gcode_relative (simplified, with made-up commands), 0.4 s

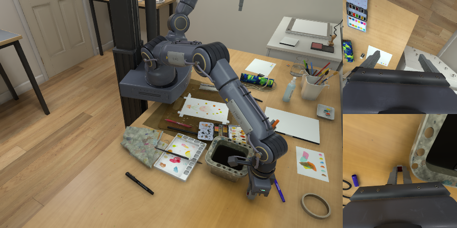R 504 -601 757, 0 0 -100, -11 99 0, 14. L 395 577 1063, 0 0 -100, 0 100 0, 110. Base. Camera 342 -1070 1438, -19 75 -63, 97 25 1

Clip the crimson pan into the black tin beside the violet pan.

T1 G91 G1 X3.3 Y0.0 Z15.2 A0.0 B0.0 C0.0 S8.4
